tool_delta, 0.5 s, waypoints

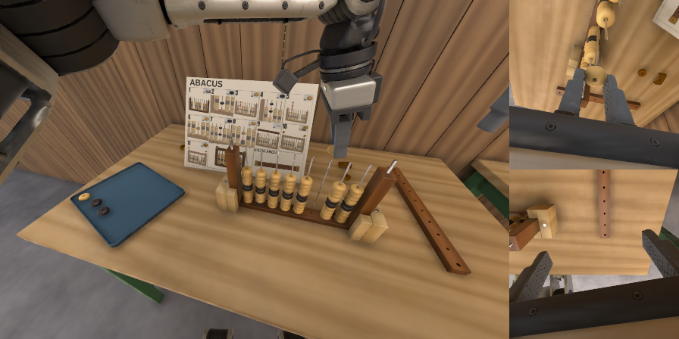R 416 113 238, 0 100 0, 100 0 -2, 110. L 154 172 264, 24 97 -4, 17 0 99, 24. Base. Head 1 41. Camera 400, 0 66 76, 100 0 0

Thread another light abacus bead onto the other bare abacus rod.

R500500500 L511500542500500500493 B500500500
